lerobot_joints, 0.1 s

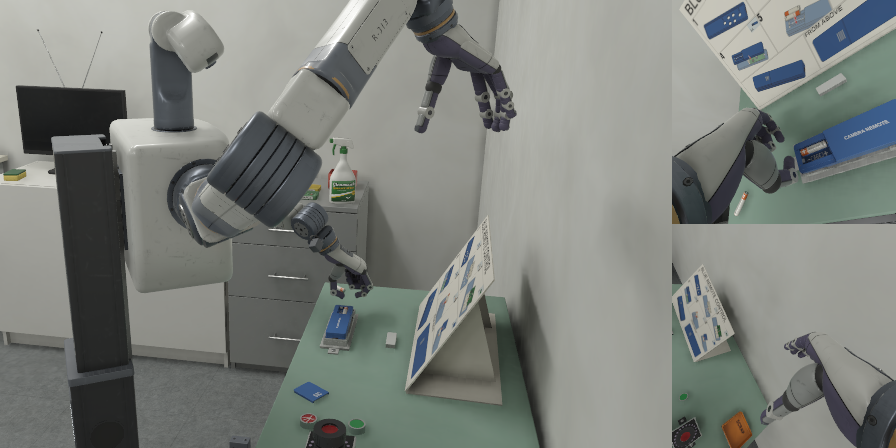R joints 17 112 32 101 112 -96 22, 369 -423 587, 0 0 -100, 100 0 0, 96, tips 15 -12 123, 21 106 124, 4 106 125, -13 107 122, -28 104 102. L joints 41 51 -66 116 33 -59 42, 492 157 50, 0 0 -100, -91 41 0, 13, tips 19 -26 110, 18 -65 108, 7 -43 74, -10 -40 66, -21 -39 59. Torso joints 752. Base. Camera -166 -1198 733, 39 87 -31, 91 -40 3
{"right_j1.pos": 16.6, "right_j2.pos": 111.8, "right_j3.pos": 32.2, "right_j4.pos": 100.6, "right_j5.pos": 112.1, "right_j6.pos": -95.8, "right_j7.pos": 21.5, "right_grip.pos": 100, "right_thumb_x.pos": 14.9, "right_thumb_y.pos": -12.0, "right_thumb_z.pos": 123.1, "right_index_x.pos": 21.1, "right_index_y.pos": 105.6, "right_index_z.pos": 124.2, "right_middle_x.pos": 3.9, "right_middle_y.pos": 106.3, "right_middle_z.pos": 125.3, "right_ring_x.pos": -12.6, "right_ring_y.pos": 106.7, "right_ring_z.pos": 121.6, "right_little_x.pos": -28.1, "right_little_y.pos": 104.4, "right_little_z.pos": 102.2, "left_j1.pos": 41.0, "left_j2.pos": 51.4, "left_j3.pos": -66.1, "left_j4.pos": 116.4, "left_j5.pos": 33.2, "left_j6.pos": -58.6, "left_j7.pos": 42.3, "left_grip.pos": 14, "left_thumb_x.pos": 18.8, "left_thumb_y.pos": -25.8, "left_thumb_z.pos": 110.1, "left_index_x.pos": 17.9, "left_index_y.pos": -64.8, "left_index_z.pos": 108.1, "left_middle_x.pos": 6.7, "left_middle_y.pos": -43.3, "left_middle_z.pos": 73.7, "left_ring_x.pos": -9.8, "left_ring_y.pos": -40.4, "left_ring_z.pos": 66.1, "left_little_x.pos": -20.9, "left_little_y.pos": -39.0, "left_little_z.pos": 59.2, "t1.pos": 752.3, "forward.pos": 0.0, "left.pos": 0.0, "turn_left.pos": 0.0}

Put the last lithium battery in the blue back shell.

{"right_j1.pos": 16.4, "right_j2.pos": 112.0, "right_j3.pos": 32.2, "right_j4.pos": 100.5, "right_j5.pos": 112.1, "right_j6.pos": -95.7, "right_j7.pos": 21.5, "right_grip.pos": 100, "right_thumb_x.pos": 14.9, "right_thumb_y.pos": -12.0, "right_thumb_z.pos": 123.1, "right_index_x.pos": 21.1, "right_index_y.pos": 105.6, "right_index_z.pos": 124.2, "right_middle_x.pos": 3.9, "right_middle_y.pos": 106.3, "right_middle_z.pos": 125.3, "right_ring_x.pos": -12.6, "right_ring_y.pos": 106.7, "right_ring_z.pos": 121.6, "right_little_x.pos": -28.1, "right_little_y.pos": 104.4, "right_little_z.pos": 102.2, "left_j1.pos": 39.4, "left_j2.pos": 55.7, "left_j3.pos": -63.5, "left_j4.pos": 116.1, "left_j5.pos": 30.2, "left_j6.pos": -61.0, "left_j7.pos": 52.4, "left_grip.pos": 11, "left_thumb_x.pos": 17.7, "left_thumb_y.pos": -28.6, "left_thumb_z.pos": 107.1, "left_index_x.pos": 17.9, "left_index_y.pos": -65.0, "left_index_z.pos": 108.1, "left_middle_x.pos": 6.7, "left_middle_y.pos": -43.3, "left_middle_z.pos": 73.9, "left_ring_x.pos": -9.8, "left_ring_y.pos": -40.4, "left_ring_z.pos": 66.2, "left_little_x.pos": -20.6, "left_little_y.pos": -39.0, "left_little_z.pos": 59.3, "t1.pos": 751.8, "forward.pos": 0.0, "left.pos": 0.0, "turn_left.pos": 0.0}
